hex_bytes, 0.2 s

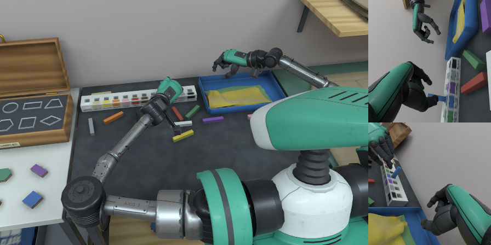R 145 689 949, -41 88 24, -77 -48 43, 17, tips 15 24 124, 15 69 126, 6 43 74, -10 40 66, -21 39 59. L -50 708 849, -22 61 76, -71 43 -56, 14, tips 15 -26 125, 15 -68 125, 6 -43 74, -10 -41 66, -21 -39 60. Base. Camera 1593, 1 72 70, 100 -1 0

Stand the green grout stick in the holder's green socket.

800800800800800800D318008008008008008008008008008008008008008008008267E57C478386B654D9B800800800800800800800800800800800800800800800800800800
